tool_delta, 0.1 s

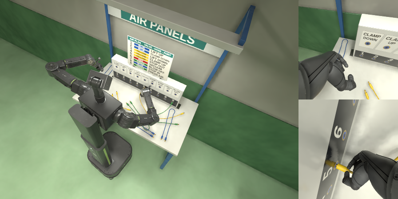R 55 1342 1067, -45 38 81, 39 90 -21, 1, tips 14 29 91, 15 47 92, 6 37 54, -8 34 49, -18 34 44. L -337 1159 1143, 56 78 -28, 14 -42 -90, 14, tips 14 -21 90, 14 -58 92, 5 -37 62, -8 -34 55, -18 -33 50. Base. Camera 2212, 8 81 58, 99 -10 0

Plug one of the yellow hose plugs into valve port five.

R510499505500500500499t503518488i504482488m500501498r500500500l500500499 L501497501500500500501t500501500i500500500m500500499r500500500l501500500 B500500500
